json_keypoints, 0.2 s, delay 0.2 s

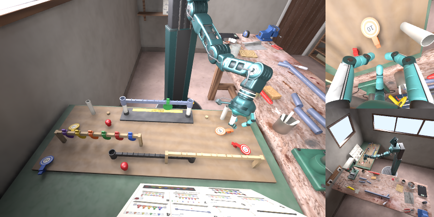R 697 -32 88, 7 21 -98, -34 93 17, 30, tips 0 -23 153, 20 11 153, -20 12 152. Base. Camera 1010 -493 612, -68 21 -71, 29 96 1
{"arm": {"points": [689.6, -57.4, 204.9, 705.9, -55.4, 83.5, 689.1, -9.5, 92.2], "thumb": [0.0, -23.1, 152.8], "index": [19.8, 11.5, 152.6], "middle": [-20.3, 11.7, 152.4]}, "base": [0.0, 0.0, 0.000]}

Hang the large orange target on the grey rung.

{"arm": {"points": [691.2, -41.4, 202.9, 708.2, -53.5, 82.2, 678.9, -13.7, 84.2], "thumb": [0.0, -22.7, 152.1], "index": [19.9, 11.3, 152.4], "middle": [-20.0, 11.5, 152.4]}, "base": [-0.2, 0.0, 0.000]}
